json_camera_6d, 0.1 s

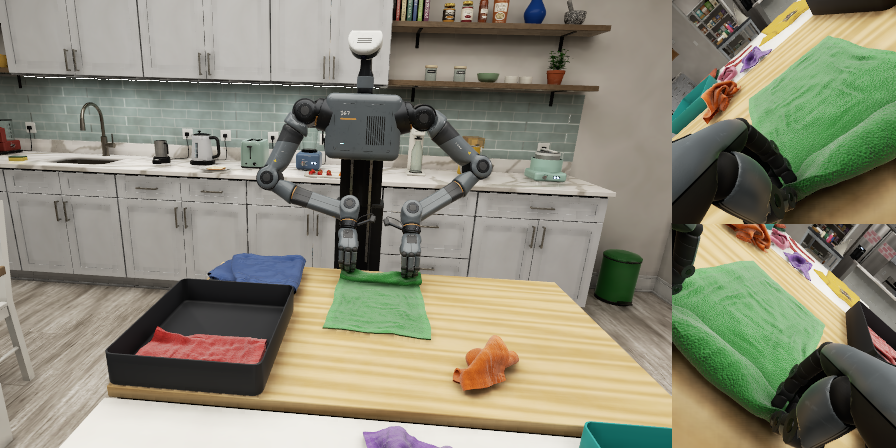R 52 153 1486, -3 96 28, -8 28 -96, 0, tips 18 41 122, 25 58 124, 6 57 124, -13 54 121. L 241 169 1453, -3 97 26, 7 -26 96, 1, tips 17 -41 122, 25 -59 124, 6 -60 124, -13 -56 121. Base. Camera 1388, 3 -96 -28
{"right": {"position": [0.052, 0.153, 1.486], "rotation": [0.996, 0.055, -0.065, -0.078, 0.278, -0.957], "gripper": 0.000, "thumb": [0.018, 0.041, 0.122], "index": [0.025, 0.058, 0.124], "middle": [0.006, 0.057, 0.124], "ring": [-0.013, 0.054, 0.121]}, "left": {"position": [0.241, 0.169, 1.453], "rotation": [-0.997, -0.044, 0.064, 0.073, -0.257, 0.964], "gripper": 0.001, "thumb": [0.017, -0.041, 0.122], "index": [0.025, -0.059, 0.124], "middle": [0.006, -0.060, 0.124], "ring": [-0.013, -0.056, 0.121]}, "base": [0.000, 0.000, 0.000]}

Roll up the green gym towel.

{"right": {"position": [0.051, 0.149, 1.477], "rotation": [0.996, 0.054, -0.065, -0.080, 0.349, -0.934], "gripper": 0.000, "thumb": [0.019, 0.053, 0.117], "index": [0.024, 0.050, 0.121], "middle": [0.006, 0.053, 0.122], "ring": [-0.013, 0.054, 0.121]}, "left": {"position": [0.241, 0.165, 1.446], "rotation": [-0.997, -0.043, 0.065, 0.075, -0.329, 0.941], "gripper": 0.000, "thumb": [0.019, -0.054, 0.117], "index": [0.024, -0.049, 0.121], "middle": [0.006, -0.057, 0.123], "ring": [-0.013, -0.055, 0.121]}, "base": [0.000, 0.000, 0.000]}
